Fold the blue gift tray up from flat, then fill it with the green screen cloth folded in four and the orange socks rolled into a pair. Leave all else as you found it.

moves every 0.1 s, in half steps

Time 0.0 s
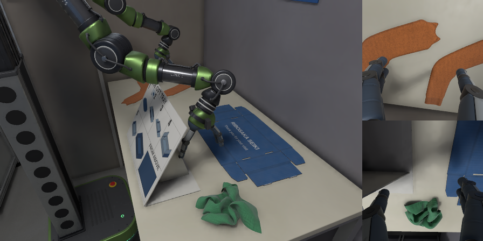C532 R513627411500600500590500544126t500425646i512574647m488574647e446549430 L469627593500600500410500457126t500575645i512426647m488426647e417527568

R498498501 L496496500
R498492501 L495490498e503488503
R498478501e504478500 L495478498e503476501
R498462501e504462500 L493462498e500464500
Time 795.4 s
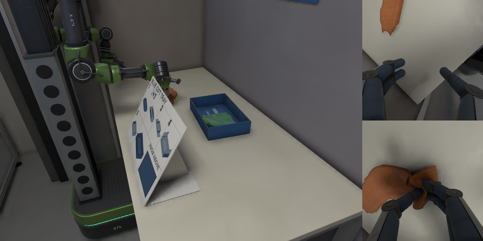C532 R475646547501597523494523403000t500493646i512507647m488508646e397577481 L399628595534593515441534426066t500542646i512459646m488459647e315553562

R498508479484500501500
R496508479485500501500
R496510479485500501500
R496510479485500501500
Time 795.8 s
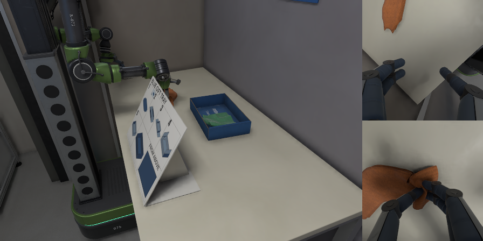C532 R475647544501599514494514401000t500493646i512507647m488508646e397577481 L399628595534593515441534426066t500542646i512459646m488459647e315553562

R496512479485500501500
R496510479487500501500
R498510483490500500500
R499506487492500500500
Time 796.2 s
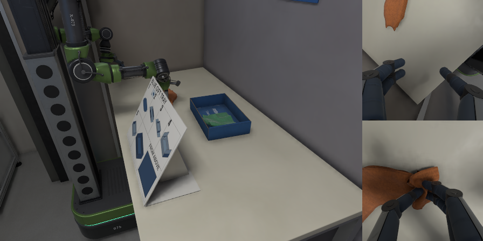C532 R474649541500600507494507400000t500493646i512507647m488508646e398577481 L399628595534593515441534426066t500542646i512459646m488459647e315553562

hold
R499502496
hold
hold
R498504498496500499500t500521488i500483492
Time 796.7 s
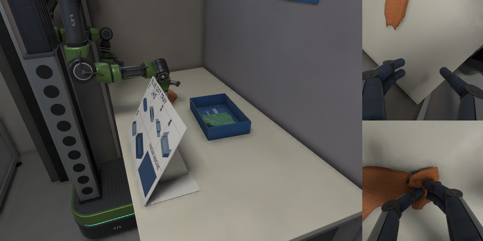C532 R474649540500600505494505400000t500493645i512507647m488508646e398577481 L399628595534593515441534426066t500542646i512459646m488459647e315553562

R501504496492500500500t500510494i500493496m500494497
R501506496490500500500t500487499i500513499m500513500
R500504498492500500500t500477500i500524500m500525500
R500504498494500501500t500470501i500524501m500528501
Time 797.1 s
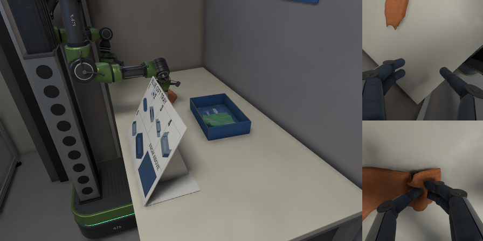C532 R474650539500600501494501400015t500484645i512516646m488518646e398577481 L399628595534593515441534426066t500542646i512459646m488459647e315553562

R500502498t500475500i500525500m500520500
R499500494t500488500m500509500
R497500493i500507500m500502500
R498500491i500499500
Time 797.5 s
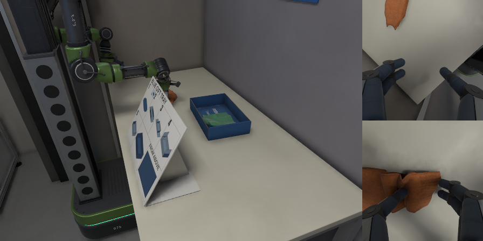C532 R474650539500600500494500400058t500462645i512538646m488536646e399577481 L399628595534593515441534426066t500542646i512459646m488459647e315553562

R500500492t500501500i500498500
R500500490i500498500
R500500490502500500500
R500500490
